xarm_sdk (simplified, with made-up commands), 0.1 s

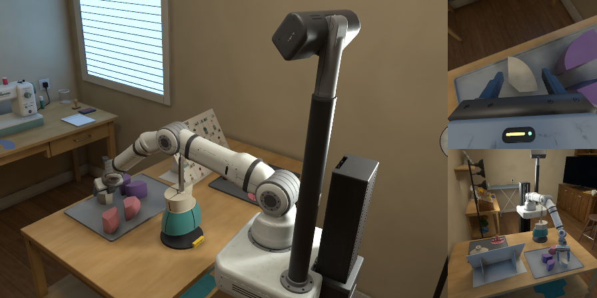R 892 -59 62, 60 -25 -76, -38 -92 0, 74. Base. Camera -305 964 977, 46 -78 -42, -86 -52 4
arm.set_servo_cartesian([891.7, -58.8, 62.0, 179.8, -40.3, -22.5])
arm.set_gripper_position(574)
base.move(0.0, 0.0, 0.0)

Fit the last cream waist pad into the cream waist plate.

arm.set_servo_cartesian([891.9, -58.9, 62.4, 180.4, -40.5, -22.9])
arm.set_gripper_position(520)
base.move(-0.1, 0.0, 0.0)
